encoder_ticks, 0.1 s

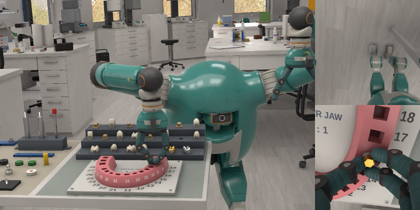R joints 136 70 -93 78 109 -92 -56, 603 -260 63, 0 -1 -100, -4 100 -1, 1, tips 0 -10 146, 12 12 146, -12 3 144. L joints 140 70 -67 89 -66 115 -32, 500 199 208, 0 0 -100, 0 -100 0, 126, tips 0 75 145, 12 -74 147, -12 -74 147. Torso joints 314. Base. Camera 1867 -270 510, -97 2 -22, 3 100 -4
3598,2840,986,2938,3290,1000,1415,1,0,-10,146,12,12,146,-12,3,144,3640,2841,1286,3063,1295,3361,1685,126,0,75,145,12,-74,147,-12,-74,147,314,0,0,2048

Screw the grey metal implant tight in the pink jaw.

3625,2843,945,2952,3310,1017,1754,0,0,-3,142,12,7,145,-12,3,144,3639,2843,1286,3065,1295,3360,1685,126,0,75,145,12,-74,147,-12,-74,147,315,0,0,2048
